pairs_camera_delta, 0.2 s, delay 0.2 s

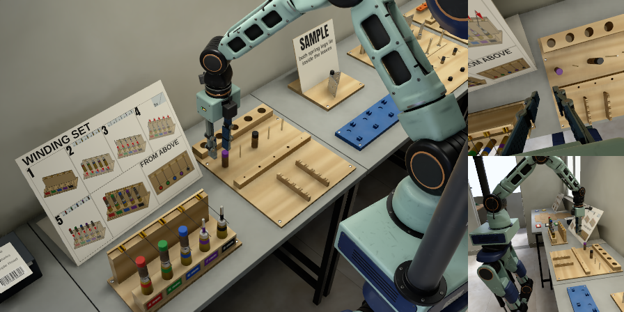R -38 -25 1333, -1 72 69, 73 -47 50, 36. Base. Camera 1049, 1 -72 -70

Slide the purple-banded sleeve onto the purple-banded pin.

position x=+14 y=-14 z=+66 rotation rx=+0.4 ry=+0.0 rz=+0.1 | base forward=+0 left=+0 turn_left=+0.0
